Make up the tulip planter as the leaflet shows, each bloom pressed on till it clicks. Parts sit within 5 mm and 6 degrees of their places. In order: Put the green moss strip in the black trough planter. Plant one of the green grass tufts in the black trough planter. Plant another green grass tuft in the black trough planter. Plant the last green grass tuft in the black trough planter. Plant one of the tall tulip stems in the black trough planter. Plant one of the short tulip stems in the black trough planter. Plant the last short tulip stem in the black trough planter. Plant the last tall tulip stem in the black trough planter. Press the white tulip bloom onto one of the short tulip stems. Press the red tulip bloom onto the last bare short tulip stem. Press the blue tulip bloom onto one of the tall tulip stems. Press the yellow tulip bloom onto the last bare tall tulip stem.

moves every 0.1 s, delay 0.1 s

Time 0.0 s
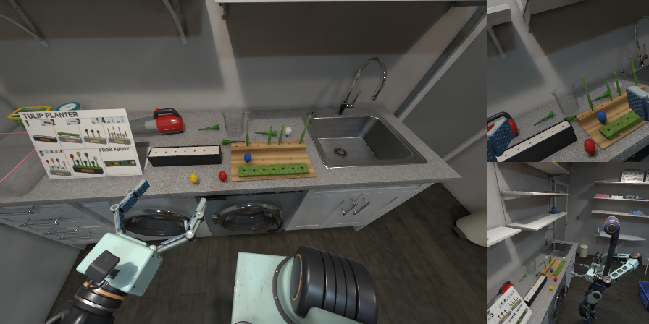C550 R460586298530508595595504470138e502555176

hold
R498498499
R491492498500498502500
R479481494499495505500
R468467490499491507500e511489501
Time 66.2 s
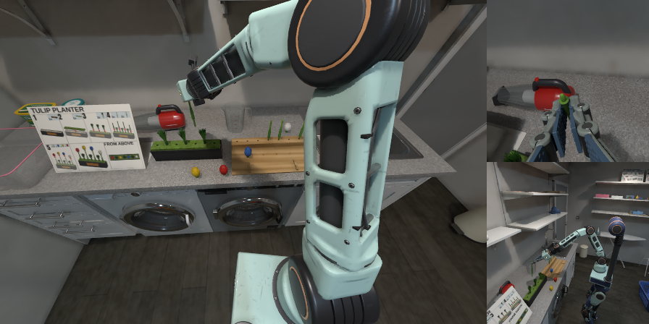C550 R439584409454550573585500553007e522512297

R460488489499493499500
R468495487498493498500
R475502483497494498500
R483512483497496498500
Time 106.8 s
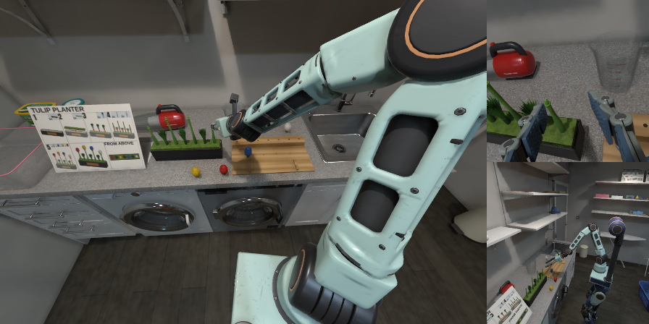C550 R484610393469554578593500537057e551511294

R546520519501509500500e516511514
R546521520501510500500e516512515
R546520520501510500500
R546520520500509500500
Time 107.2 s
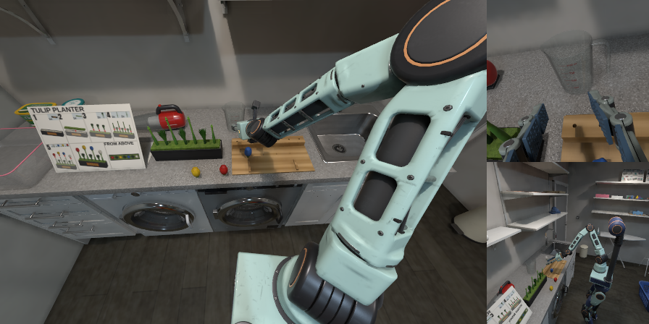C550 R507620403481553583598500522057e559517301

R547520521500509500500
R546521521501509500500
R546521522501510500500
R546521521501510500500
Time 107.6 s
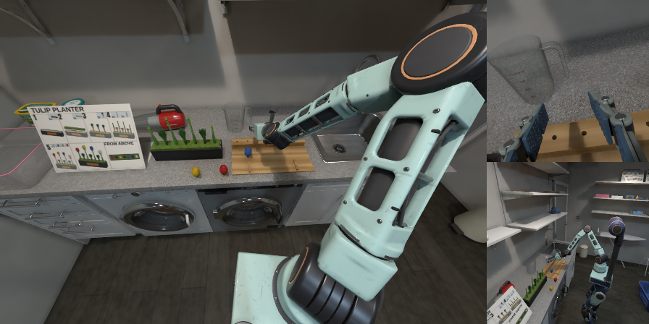C550 R525629411491552585599500510057e568526307

R545520521501509500500
R545521521501509500500
R544521521501509500500
R543520521501509500500e510520512
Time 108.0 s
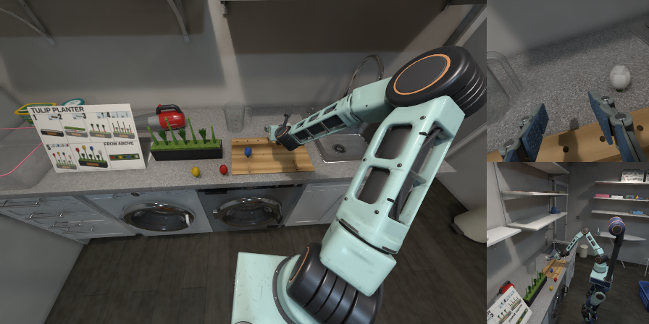C550 R547639421504551586600500495057e576536312

R543519519501509499500
R537518517501508499500
R527514513501506500500
R518508508500504500500
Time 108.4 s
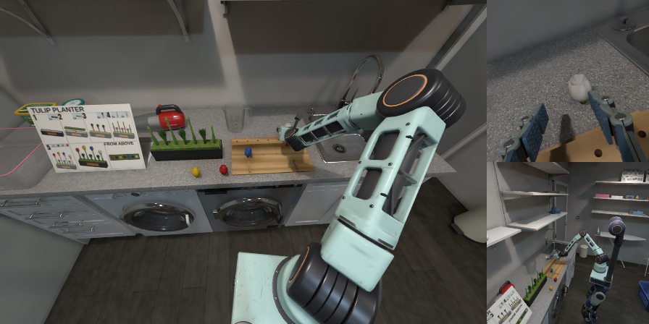C550 R561646427513550586599500485057e580544316

R509503503
hold
R500500500
hold
R500500502
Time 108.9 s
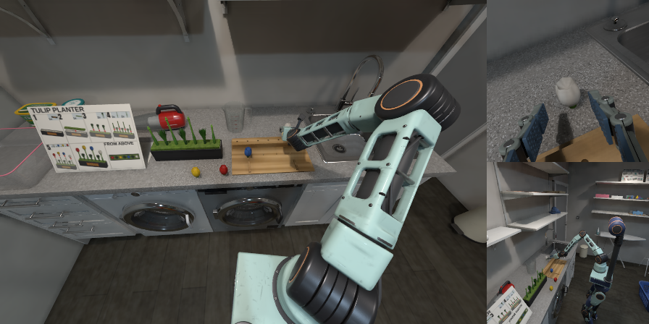C550 R563647428514550585599500484057e580545317

R501504508
R503508515
R503511519
R503511519
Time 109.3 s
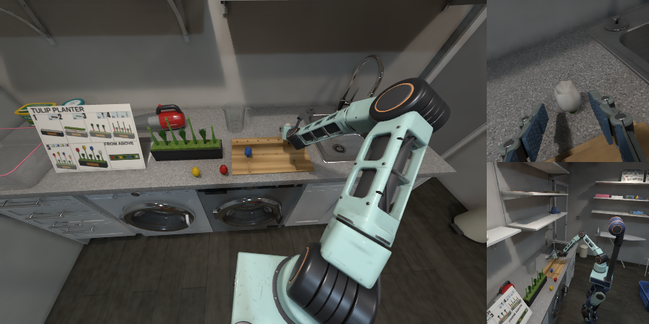C550 R565650435514550585599500484057e579549320

R503509515
R502507512
R501506510
R501505508
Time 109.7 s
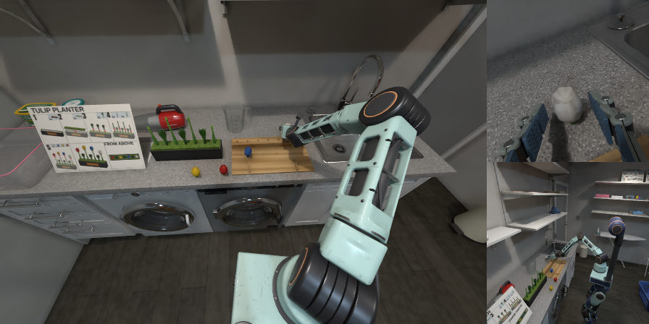C550 R565653440514550585599500484057e579554323

R501503505
hold
hold
R500500500501500500470
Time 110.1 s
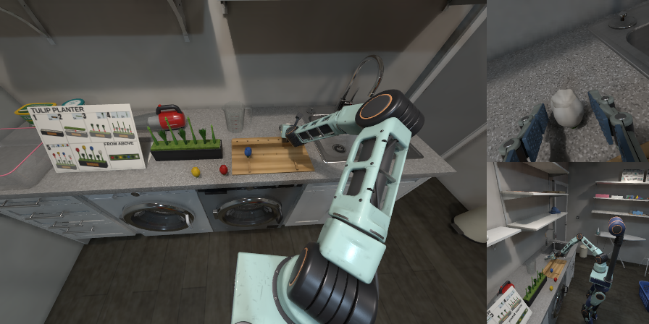C550 R566654441514550585599500484057e579556324

hold
hold
hold
hold
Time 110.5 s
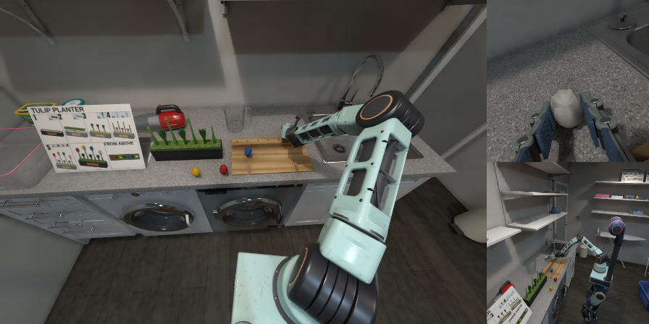C550 R566654441514550586599500484035e579556324

hold
R500498500499500500492
R500490500
R500481500500500500500
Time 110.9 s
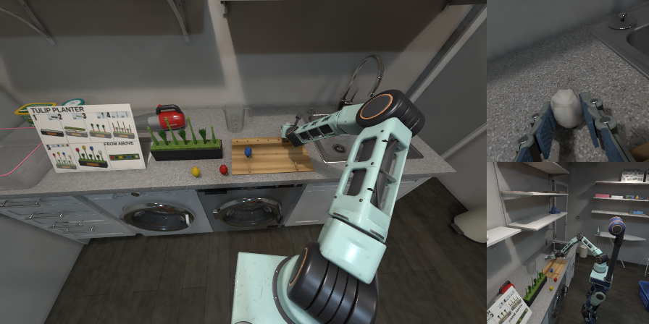C550 R566652441514550585599500484034e578554323

R500479500
R500484500
R500491500
hold
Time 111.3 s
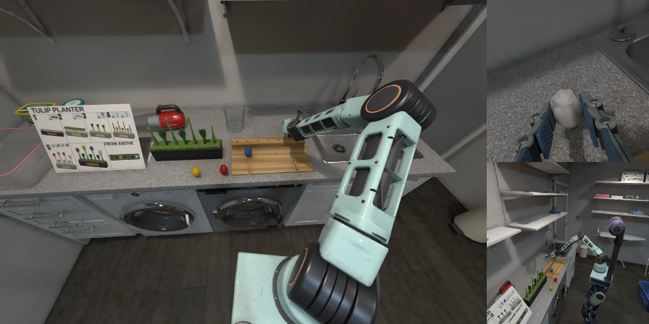C550 R566645441514550585599500484034e577549321

hold
hold
R489496498500498500500
R477490495500496500500e491489498
R465485491500495500500e487483497
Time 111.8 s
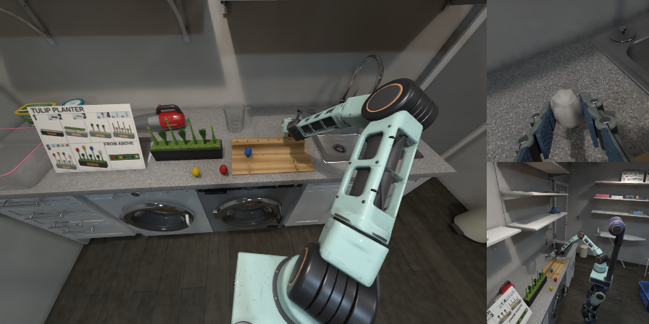C550 R562644440512550586599500486034e576547321

R456481489500493500500e486481495
R452480489500492500500e485481495
R452481489500492500500
R451480488500492500500
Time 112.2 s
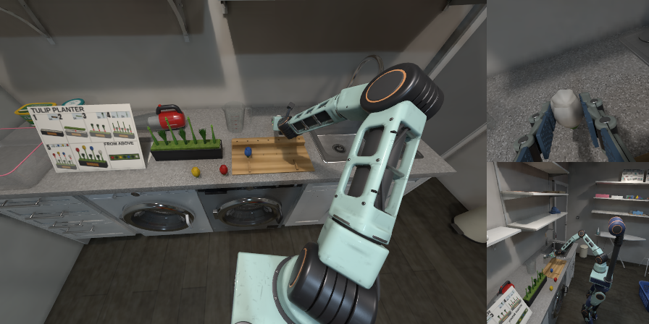C550 R544636436503550587600500496034e569539319

R451480488500492500500
R452481488500492500500
R453481489500492500500
R453482489500492500500
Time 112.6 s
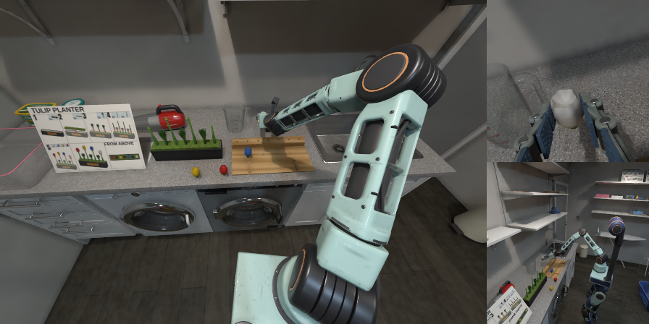C550 R522627431493550587600500508034e562532316

R451481488500492501500
R451481488500492501500
R452482488500492500500e478487493
R452482489500492500500
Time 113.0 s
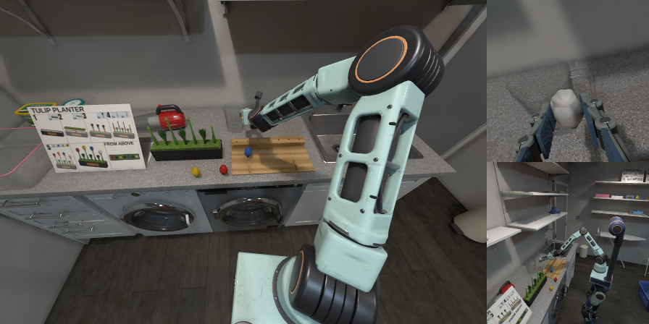C550 R500619426482549585598500520034e553526314

R452481489500492500500
R452481489500492500500
R451481488500492500500
R450481489500492500500
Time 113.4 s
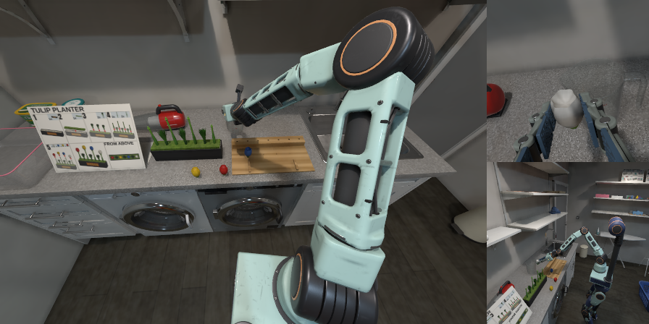C550 R479610421472550582595500532034e544521311

R452482489500493500500
R451481489500493500500
R451481488500492500500
R453482488501492500500
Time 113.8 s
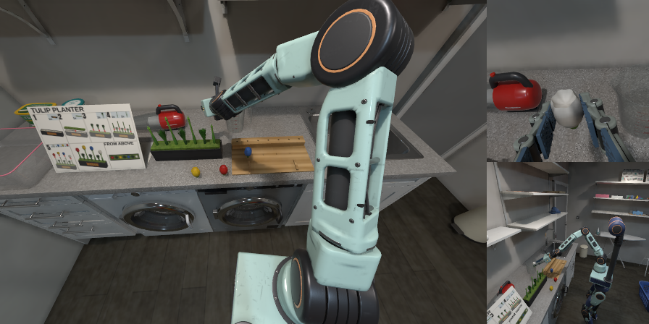C550 R457602417464550579591500542034e533519309

R452483487501492501500
R451485486500492501500
R450486485500492500500
R450488484500492500500
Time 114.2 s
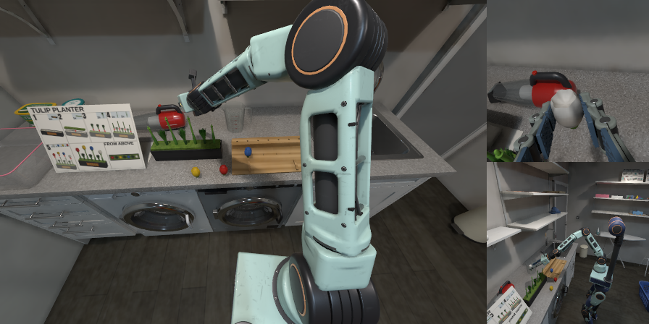C550 R436595411454549574585500553034e523518306

R451490483500493500500
R452490482500492500500
R453490480500492500500
R457490479500493500500
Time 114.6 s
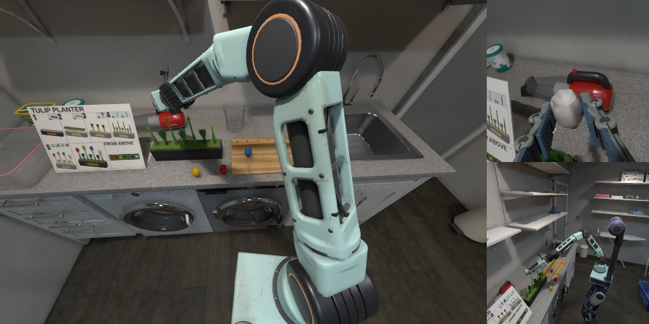C550 R414591403445550568578500563034e511519303

R462493480500494500500
R471503485500495500500e485505498
R481514491500497500500e487506501
R491517496e494507506
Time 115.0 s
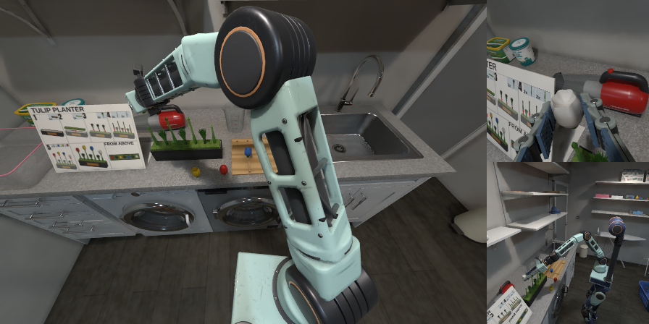C550 R399591396440550563572500569034e504521302

R499516499
R501509500
hold
hold
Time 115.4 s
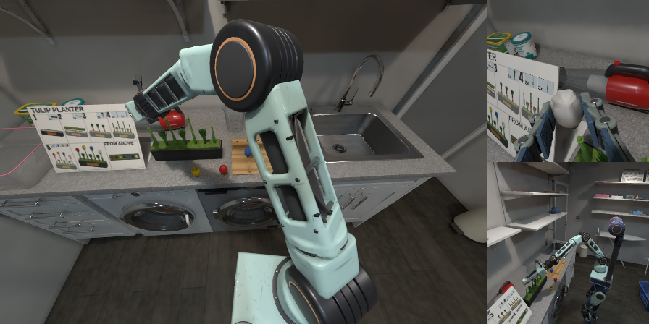C550 R397596395440550563572500569034e504523305

hold
R501507500
R502514499
R502516499
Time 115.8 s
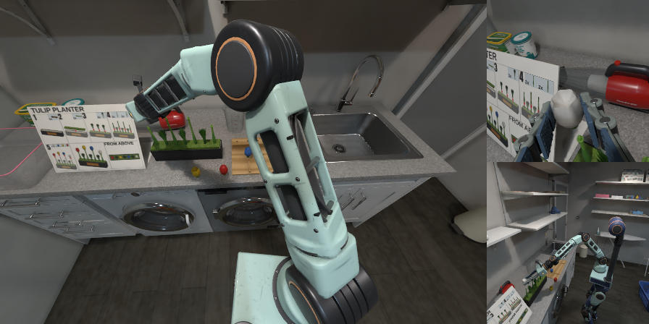C550 R398598395440550563572500569034e505524307

R503515499
R501512500
R498509501
R498507502
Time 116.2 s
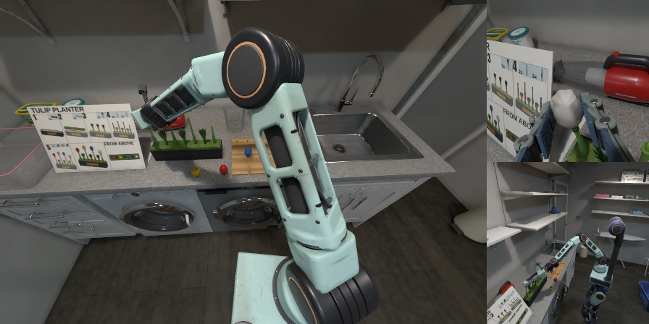C550 R398604395440550563572500569034e507527312

R498506502
R498506502
R497507501
R499507500
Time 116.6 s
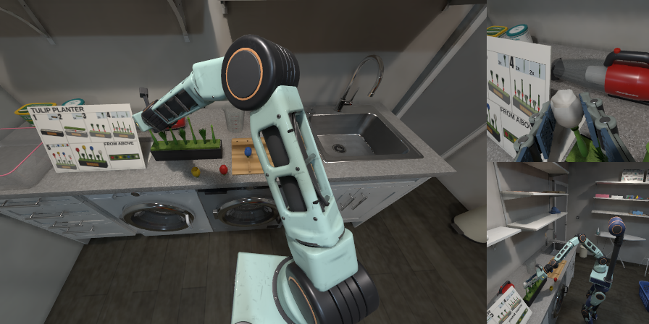C550 R397607396440550563572500569034e506529314

R501506499
R502507498
R501509499
hold
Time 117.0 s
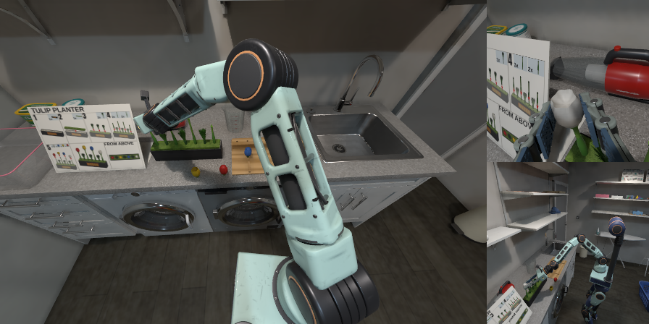C550 R397608395440549563572500569034e507531315

R500509500
hold
hold
R500504500
R500499500
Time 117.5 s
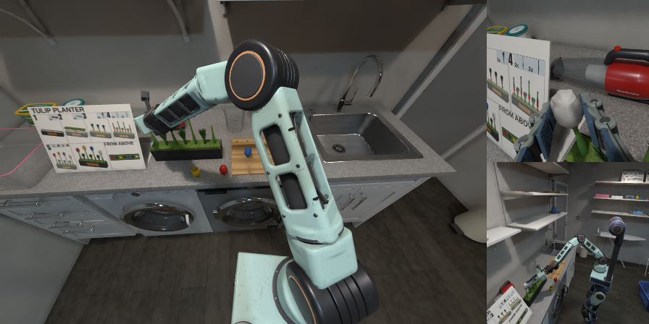C550 R398608395440549563572500569034e507530315

R499495500
R499492500
R500493500
R500497500
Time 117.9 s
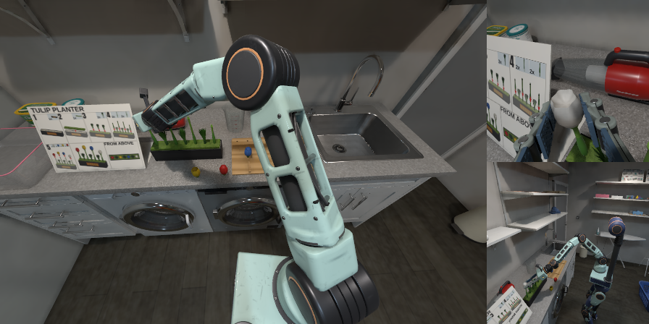C550 R398606395440550563572500569034e506528313

hold
hold
R500502499
R500505499
R500507499
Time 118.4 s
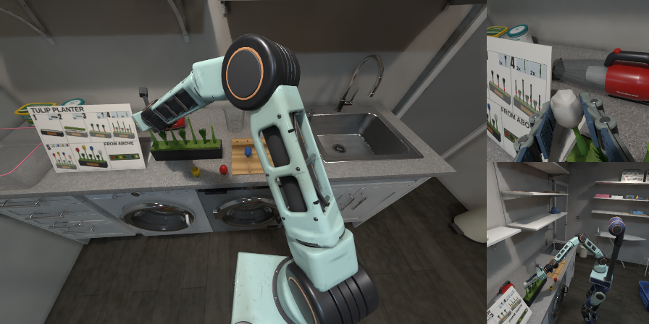C550 R398607395440550563572500569034e507529313

R500506500
hold
R500501499500500500515
R500501499500500500503
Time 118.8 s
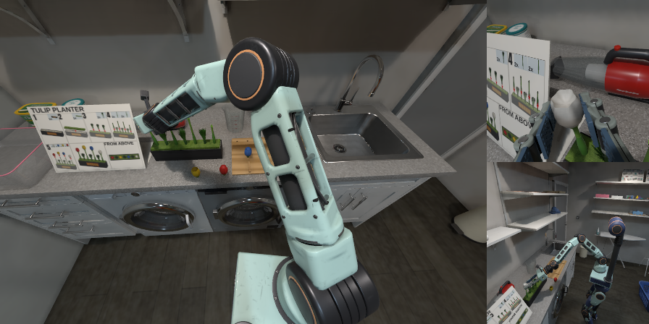C550 R398608395440550563572500569034e507530314

hold
hold
R500500500500500500511
hold
hold
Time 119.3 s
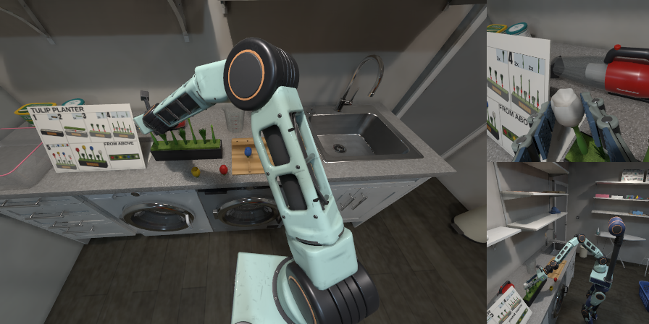C550 R398608395440550563572500569044e507530314

hold
hold
hold
R507494493
R515488485500500500510
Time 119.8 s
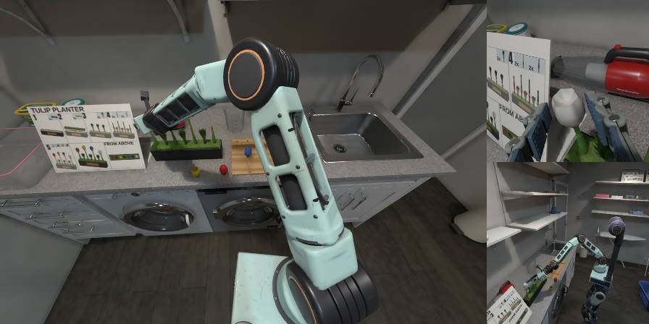C550 R398608394440550563572500569048e508528314

R522483480
R527485477500499500500
R536492475499497499500
R544501476499496499500
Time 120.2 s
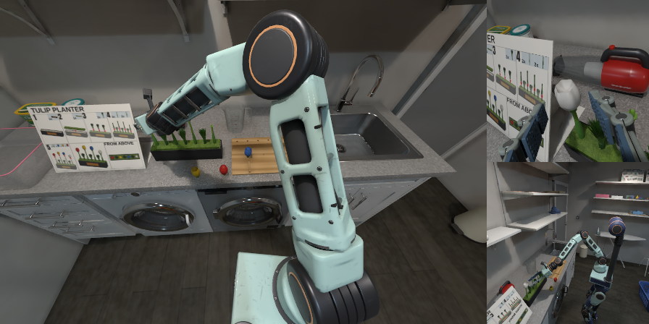C550 R411601383439550562571499571058e520519307

R549510479498494499500
R550517482498492498500
R548520484498492498500
R549521484498491498500
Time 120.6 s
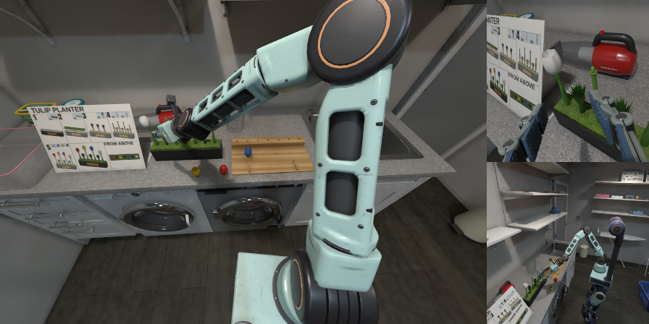C550 R429606375435552556565499576058e542518307

R550522485498491498500
R550523487498491498500
R549524488498491498500
R549525489498491498500
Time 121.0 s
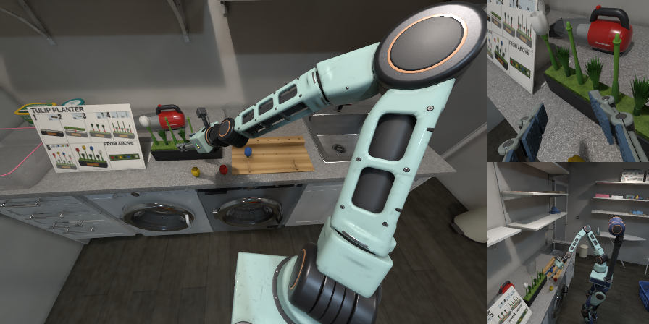C550 R451616369430555546554499584058e567526308

R549526490498491498500
R548526492498491498500
R547529493498491498500
R544531494499492498500
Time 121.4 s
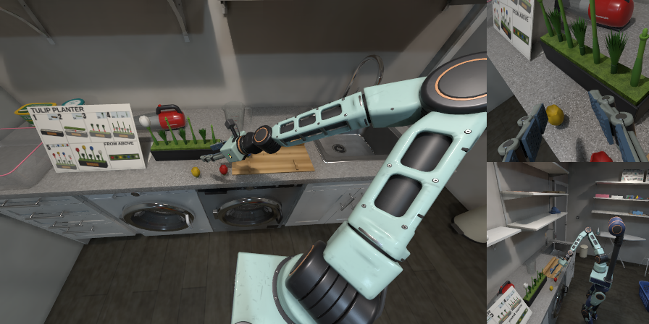C550 R472627364427558535543500590058e589538303

R540533496499493498500
R532532497499494498500
R522527498499495498500
R513519498499497498500e508513501
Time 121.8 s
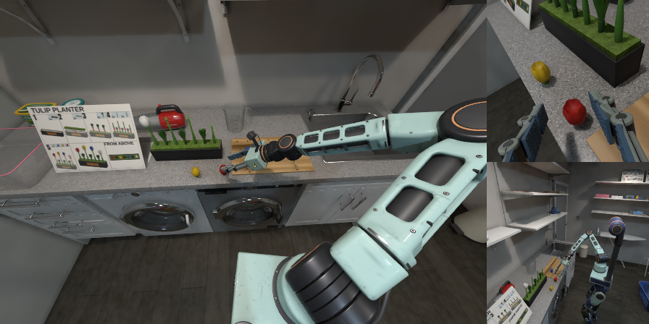C550 R488641362425560527533500594058e601551301

R506509499
hold
R500500500
hold
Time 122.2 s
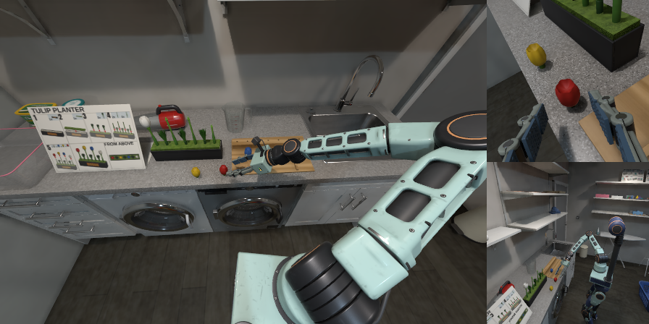C550 R490645362425561525532500595058e602553301

R499501501
R493505503
R487510505
R484513505
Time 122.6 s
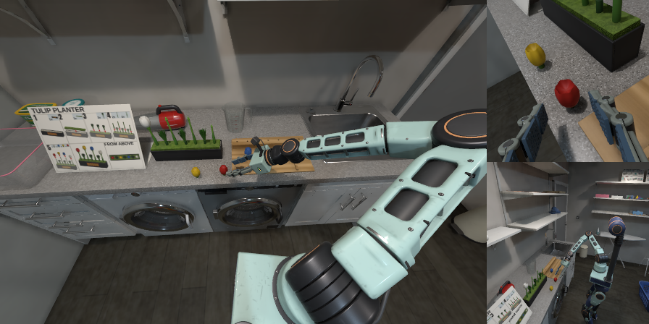C550 R488646363425561525532500595058e600554305

R484514505
R486511505
R489509504
R491507502
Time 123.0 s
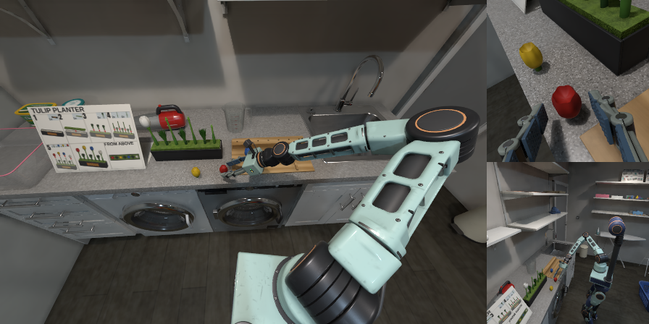C550 R481652365425561525532500595058e595557312

R493506502
R496504502
hold
hold
